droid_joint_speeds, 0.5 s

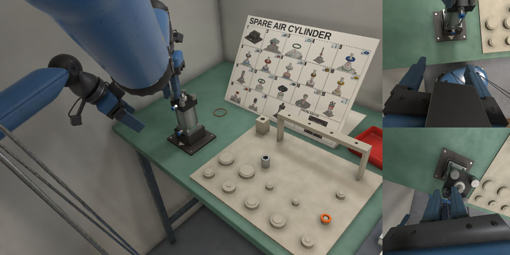R joints -44 34 58 0 -92 -161, 476 164 978, 0 -1 -100, 42 -91 1, 21. L joints 11 -29 121 18 -67 -37, 353 205 955, 46 -20 -86, -39 -92 0, 80. Torso joints 845. Base. Camera -8 -416 1431, 53 58 -61, 64 -75 -15

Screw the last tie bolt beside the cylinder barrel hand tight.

[0.00, 0.00, -0.01, 0.00, 0.01, -0.11, 0.89, 0.00, 0.00, 0.00, 0.00, 0.00, 0.00, 0.15, 0.000, 0.000, 0.000, 0.000]
